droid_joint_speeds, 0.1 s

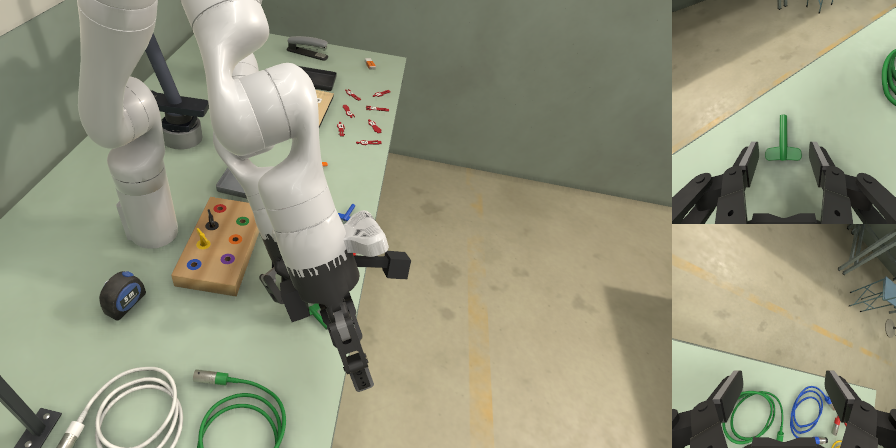R joints -23 19 20 114 -27 17 82, 480 -659 211, 42 -32 -85, 21 -88 44, 85. L joints 74 73 5 42 27 33 130, 402 -460 29, 46 -43 -78, -69 -73 0, 56. Camera 442 -947 717, -2 71 -71, 99 11 9

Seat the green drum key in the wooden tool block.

[0.00, 0.00, 0.00, 0.00, 0.00, 0.00, 0.00, 0.00, 0.00, 0.01, 0.01, 0.02, 0.01, -0.03, -0.02, 0.34]
